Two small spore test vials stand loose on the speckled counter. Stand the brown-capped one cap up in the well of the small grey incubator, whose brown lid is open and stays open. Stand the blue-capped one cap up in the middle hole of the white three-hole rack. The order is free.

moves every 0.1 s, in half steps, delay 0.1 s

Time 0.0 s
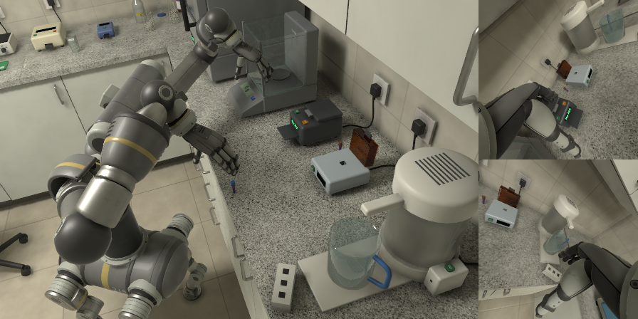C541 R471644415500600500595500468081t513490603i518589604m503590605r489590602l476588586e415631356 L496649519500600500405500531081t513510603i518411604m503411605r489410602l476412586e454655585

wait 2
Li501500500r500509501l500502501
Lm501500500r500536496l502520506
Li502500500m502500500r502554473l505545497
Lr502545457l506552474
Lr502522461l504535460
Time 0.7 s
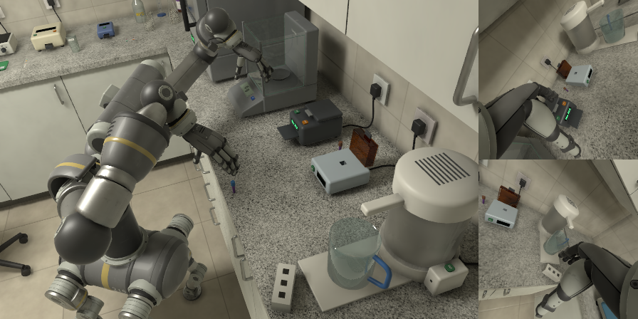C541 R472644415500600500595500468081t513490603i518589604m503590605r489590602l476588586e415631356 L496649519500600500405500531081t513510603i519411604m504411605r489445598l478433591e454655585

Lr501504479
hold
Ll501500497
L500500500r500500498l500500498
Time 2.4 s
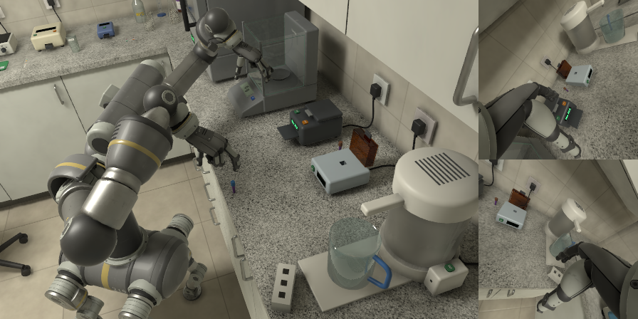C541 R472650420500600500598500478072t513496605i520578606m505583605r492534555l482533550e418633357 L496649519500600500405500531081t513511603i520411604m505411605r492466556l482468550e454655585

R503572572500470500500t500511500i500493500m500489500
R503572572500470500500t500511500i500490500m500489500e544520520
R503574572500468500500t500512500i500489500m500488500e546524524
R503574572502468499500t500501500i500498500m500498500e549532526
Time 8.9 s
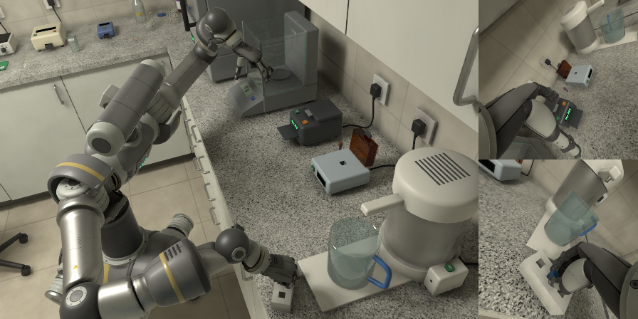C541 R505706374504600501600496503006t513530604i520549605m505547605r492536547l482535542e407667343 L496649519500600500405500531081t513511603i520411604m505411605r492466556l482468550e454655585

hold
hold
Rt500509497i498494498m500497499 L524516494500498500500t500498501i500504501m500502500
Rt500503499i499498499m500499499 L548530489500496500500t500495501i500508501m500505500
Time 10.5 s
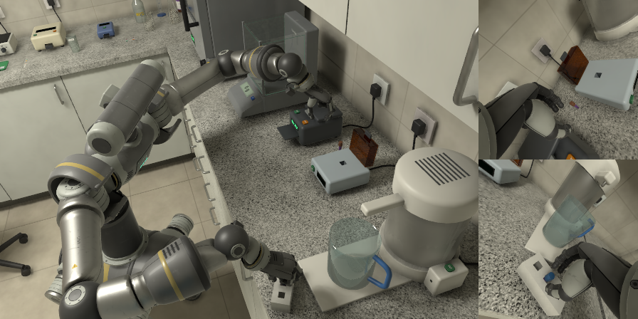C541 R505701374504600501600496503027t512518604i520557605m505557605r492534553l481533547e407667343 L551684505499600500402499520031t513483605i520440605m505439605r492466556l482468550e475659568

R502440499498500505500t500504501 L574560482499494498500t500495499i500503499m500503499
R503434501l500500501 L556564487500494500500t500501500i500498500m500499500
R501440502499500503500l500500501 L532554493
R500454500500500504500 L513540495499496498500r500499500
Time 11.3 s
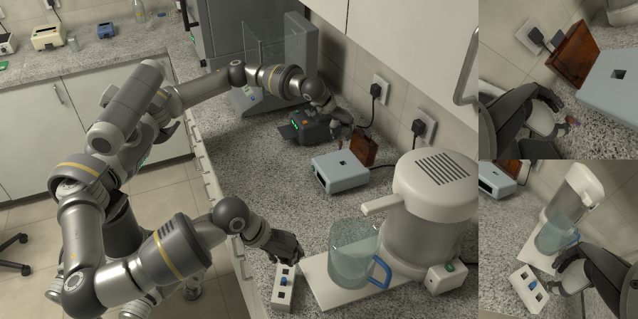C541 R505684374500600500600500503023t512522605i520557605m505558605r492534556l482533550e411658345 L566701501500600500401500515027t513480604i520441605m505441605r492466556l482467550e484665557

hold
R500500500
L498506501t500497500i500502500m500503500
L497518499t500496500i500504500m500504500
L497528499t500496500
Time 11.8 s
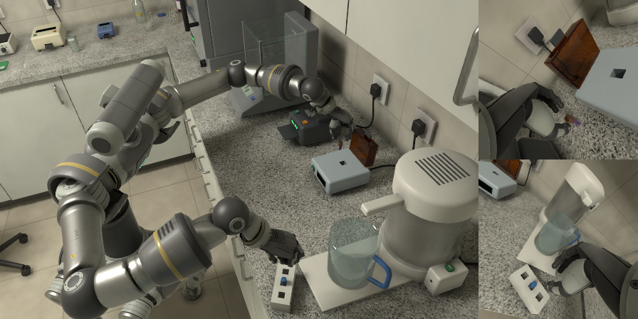C541 R505684374500600500600500503023t512522605i520557605m505558605r492534556l482533550e411658345 L566702501500600500401500515025t513479604i520441605m505442605r492466556l482467550e484665557

L498526501t500496500i500504500m500504500
L500518500t500497500i500504500m500504500
L500510500t500497500i500504500m500504500
Lt500497500i500504500m500504500
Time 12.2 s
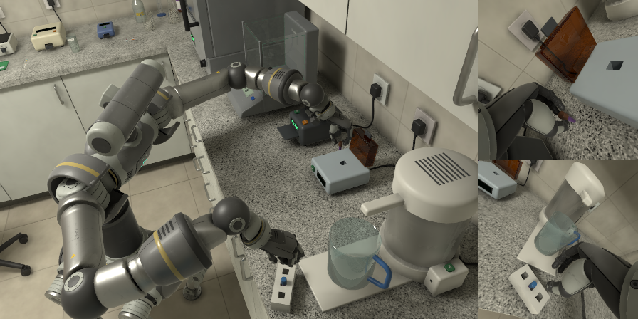C541 R505684374500600500600500503023t512522605i520557605m505558605r492534556l482533550e411658345 L566707501500600500401500515016t513475604i520446605m505447605r492466556l482467550e483667558

Lt500496500i500504500m500504500
Li500504500m500504500
Lt500496500i500504500
Lt500496498i500501499m500501499
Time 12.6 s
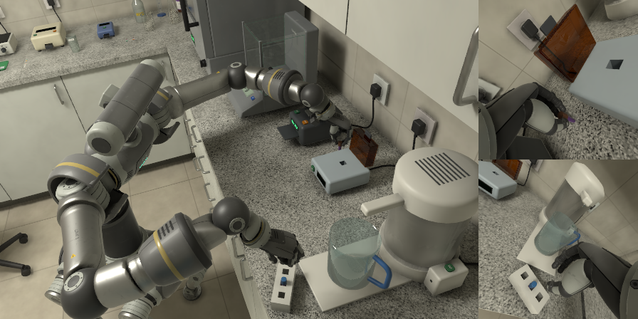C541 R505684374500600500600500503023t512522605i520557605m505558605r492534556l482533550e411658345 L566707501500600500401500515009t513473605i520450605m505451605r492466556l482467550e483667558

Lt501490496i499503498m500503498r500500498l500500498
Lt501486494i499505497m500505497l501500498
L500490500t501487496i499506498r500500497
L500472500t501489497i499507498l501500498
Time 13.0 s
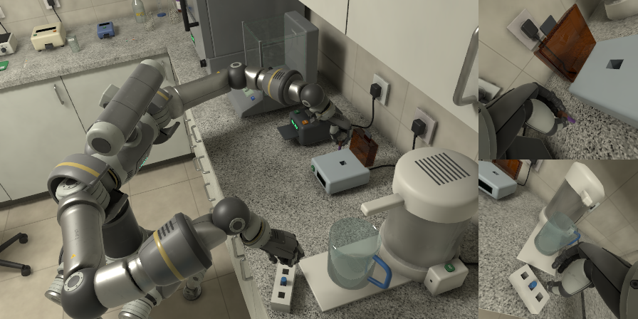C541 R505684374500600500600500503023t512522605i520557605m505558605r492534556l482533550e411658345 L566707501500600500401500515007t513470603i520450605m505451605r492466554l482467549e483667558

L498450496m499506498r500500498e503476496
L495430489r500500498l500500498e503466492
L484426472t501489496r500500498l500500498
L470436450t501488496i498508498r500500498
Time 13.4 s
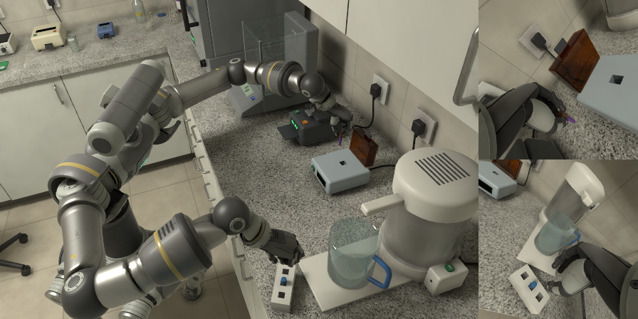C541 R505684374500600500600500503023t512522605i520557605m505558605r492534556l482533550e411659345 L565695500500600500401500515006t513470604i520450605m505452605r492466551l482467547e484663557

L466458430
L474474414i498508497m500506497r500500498l500500498
L488488412e525484444
L509494417e528484432
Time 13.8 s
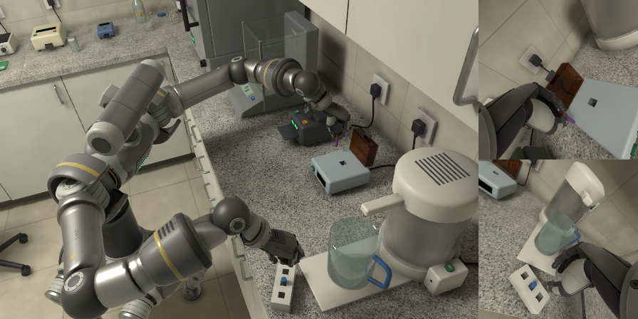C541 R505684374500600500600500503023t512522605i520557605m505558605r492534556l482533550e411658345 L559687484500600500401500515006t513470604i520451605m504452605r492466549l482467545e487659551

L521506435r500499499l500499499
L517522462
L506524486
L503514496r499499499l500499499
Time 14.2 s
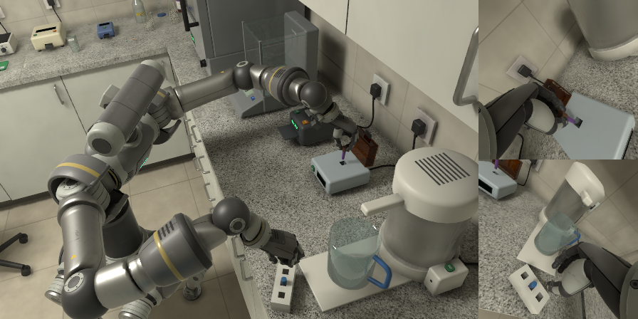C541 R505684374500600500600500503023t512522605i520557605m505558605r492534556l482533550e411659345 L562689472500600500401500515006t513470604i520451605m504452604r492465548l482466543e491657539

hold
L500504500
hold
hold
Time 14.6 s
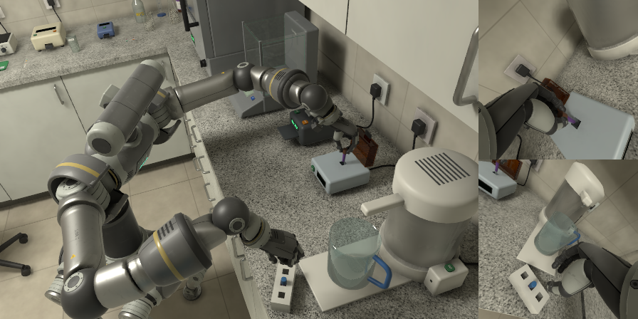C541 R505684374500600500600500503023t512522605i520557605m505558605r492534556l482533550e411659345 L562690472500600500401500515006t513470604i520451605m504452604r491465547l482465543e491658539

hold
L496510502500500496500
L495520503497500490500
L496530502
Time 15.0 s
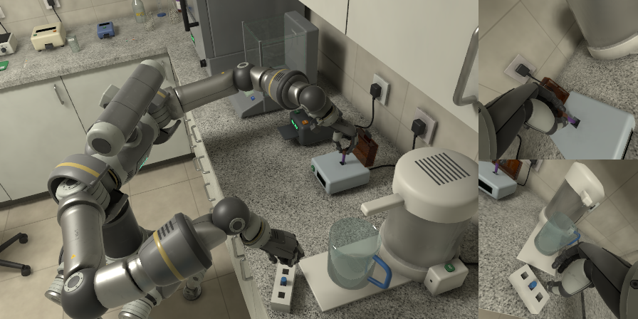C541 R505684374500600500600500503023t512522605i520557605m505558605r492534556l482533550e411659345 L561692472502600499401502515006t513470604i520451605m504452604r491465547l482465543e491659539

L498532501
L499532498
L500528500t500488496m500505498r500499499
L500518500
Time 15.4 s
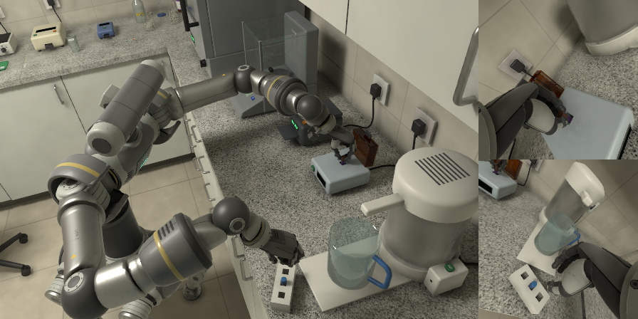C541 R505684374500600500600500503023t512522605i520557605m505558605r492534556l482533550e411659345 L561698472504600498401505515006t513470604i520451605m504452604r491465547l482465543e491663542

L500512500
hold
hold
hold
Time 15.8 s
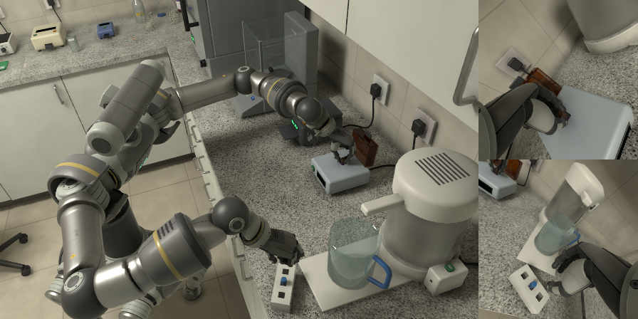C541 R505684374500600500600500503023t512522605i520557605m505558605r492534556l482533550e411659345 L561700472505600498401505515006t513470604i520451605m504452605r491464547l482465542e491664542

L500504500t500494498i499504499m500503499
Lt501500500i500500501m500500501
Lt500501500i500499500m500499500
hold
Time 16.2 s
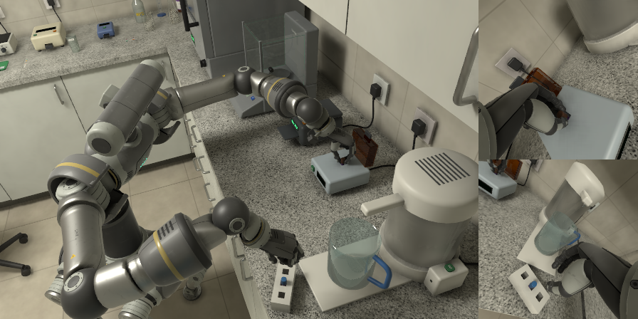C541 R505684374500600500600500503023t512522605i520557605m505558605r492534556l482533550e411659345 L561700472505600498401505515008t513471604i520450606m504452605r491464547l482465542e491664542

Lt500501500i500499499m500499499
Lt500501500m500498500
Lt500505500i500495500m500494500
Lt500506500i500494500m500493500r500500501l500501501
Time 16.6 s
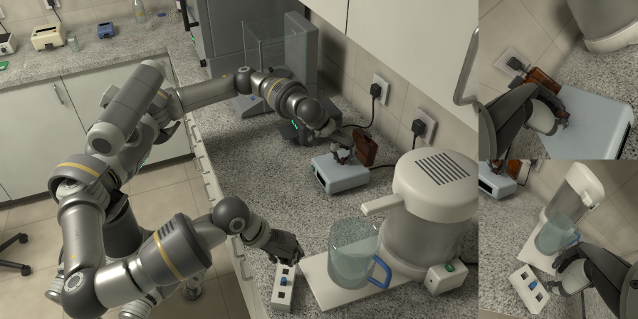C541 R505684374500600500600500503023t512522605i520557605m505558605r492534556l482533550e411659345 L561701472504600498401505515011t513473604i520448605m504450605r491464547l482465542e491664542

Li500495500r500502505l500502504
Lm501497500r500501504l501503504
L500490500r500502506l501501505
L500474500
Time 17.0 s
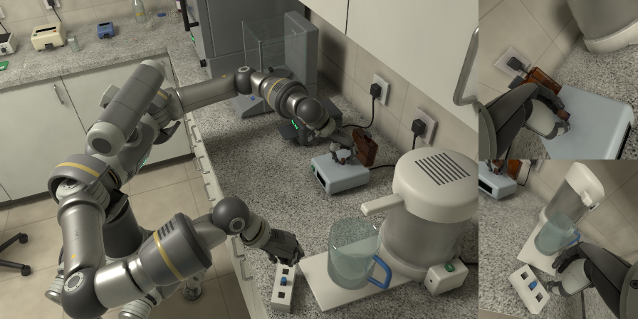C541 R505684374500600500600500503023t512522605i520557605m505558605r492534556l482533550e411659345 L561701472504600498401504515022t513478604i520443605m505444605r491465551l482467546e491664542

L499458498r500501504e498474496
L495448498501500502500r500500502l500500502
L484438495502500504500
L469434489503500505500
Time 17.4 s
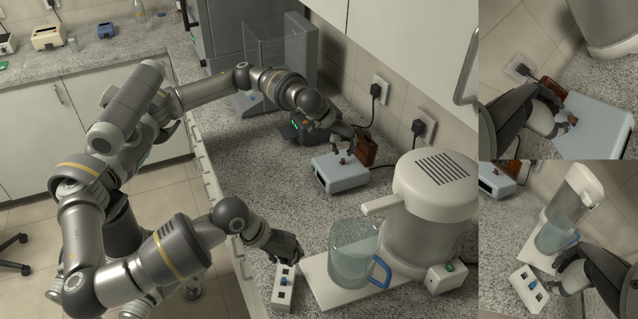C541 R505683374500600500600500503023t512522605i520557605m505558605r492534556l482533550e411658345 L560691472504600499401504514023t513478604i520443605m505443605r492466555l482467549e491659541

L461440486
L461452489502500504500
L472470494
L487486497
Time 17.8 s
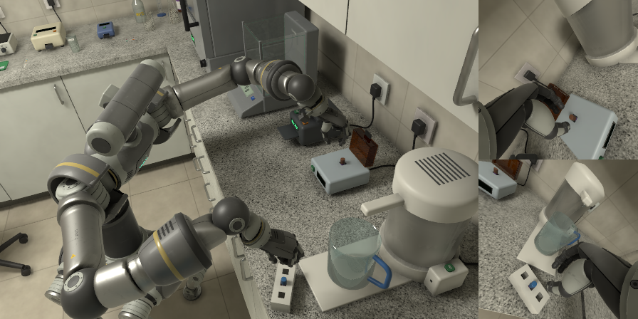C541 R505684374500600500600500503023t512522605i520557605m505558605r492534556l482533550e411659345 L552679470501600500401501515023t513478604i520443605m505443605r492466555l482467550e490654540

L497498499
hold
hold
hold
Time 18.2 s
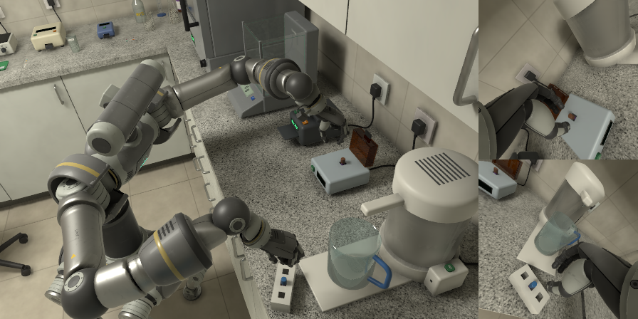C541 R505684374500600500600500503023t512522605i520557605m505558605r492534556l482533550e411659345 L551678469501600500401501515023t513478604i520443605m505443605r492466555l482467550e490653540

hold
hold
hold
hold
